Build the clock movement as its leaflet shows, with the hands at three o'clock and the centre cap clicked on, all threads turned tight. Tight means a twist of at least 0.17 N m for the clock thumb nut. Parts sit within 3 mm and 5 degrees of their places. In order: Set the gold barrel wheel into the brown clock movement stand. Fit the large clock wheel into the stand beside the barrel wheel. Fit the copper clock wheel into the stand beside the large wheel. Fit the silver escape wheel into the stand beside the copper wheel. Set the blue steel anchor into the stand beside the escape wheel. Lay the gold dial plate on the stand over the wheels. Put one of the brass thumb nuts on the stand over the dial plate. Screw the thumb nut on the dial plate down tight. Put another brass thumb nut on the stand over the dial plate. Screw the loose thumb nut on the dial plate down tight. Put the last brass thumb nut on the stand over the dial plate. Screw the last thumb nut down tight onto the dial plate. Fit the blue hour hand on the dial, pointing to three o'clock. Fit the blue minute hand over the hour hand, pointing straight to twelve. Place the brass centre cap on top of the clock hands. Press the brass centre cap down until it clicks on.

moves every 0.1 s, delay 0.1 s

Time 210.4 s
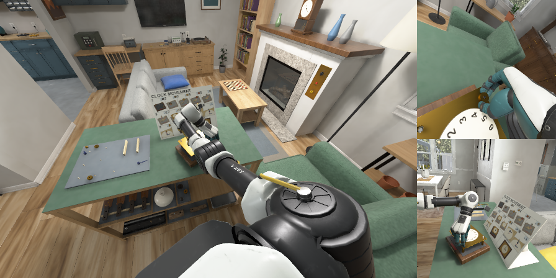C546 R504650391501600500596499474017t514527624i524559626m506560625r490543556l478542551e501596321 E465546

R499499500500468501500t500496500i500504500m500504500
R499499499500458500500t500494499i500510499m500508499r500499501l500499501
R499499498500451500500t500496500i500511499m500508499r500499502l500498504
R500499498500444500500t501500500i499510499r500498506l500499503
R501499498501442500500t501503501i500504500m500502501r500499504l501499506
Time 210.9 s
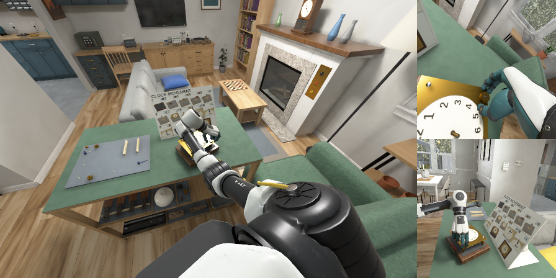C546 R504650392500600499588501547033t514522624i524571625m506570625r490542558l478540554e511616306 E465546

R500498498501441500500t501503500l501499504
R500498498500441500500i500500501r500499506l501499504
R500499499500441500500i500498500m501499500r500500502l500500502
R499499499501441500500i500497500r500500502l500500502
R499499499500442501500r500500502l500500501
